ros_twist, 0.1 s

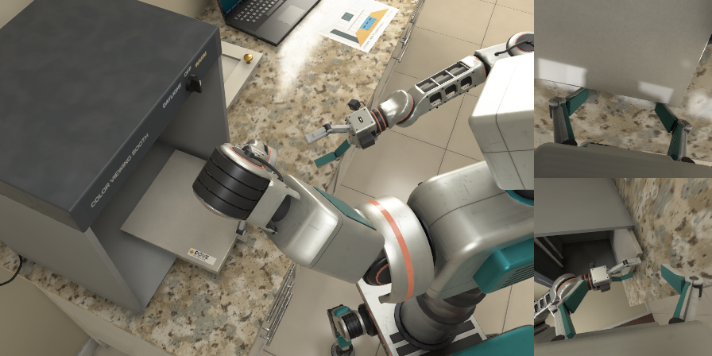R 432 261 127, 0 95 -31, 11 -30 -95, 144. L 360 449 19, 3 4 -100, 72 -69 0, 135. Camera -261 629 1167, 53 -18 -83, -33 -94 0

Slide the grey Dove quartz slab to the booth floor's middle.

right_twist: {linear: {x: 0.000, y: 0.000, z: 0.000}, angular: {x: 0.00, y: 0.00, z: 0.00}}
right_gripper: {position: 0.144}
left_twist: {linear: {x: 0.069, y: 0.147, z: 0.008}, angular: {x: 0.16, y: -0.19, z: 0.09}}
left_gripper: {position: 0.134}
